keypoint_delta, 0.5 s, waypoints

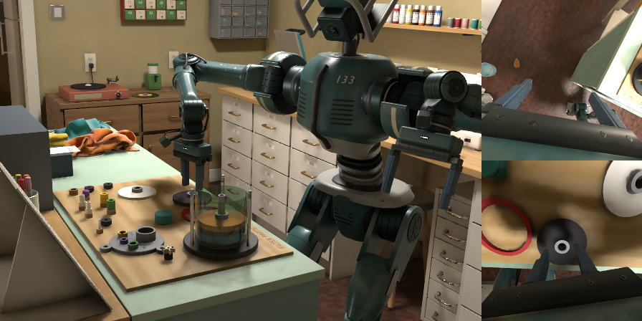R -124 515 1578, 0 100 1, -71 -1 70, 47. L 335 355 1051, -25 94 -24, -69 0 72, 110. Base. Camera 575, 1 27 96, 100 -2 0

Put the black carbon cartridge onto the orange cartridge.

R501524500 L500500500 B500500500
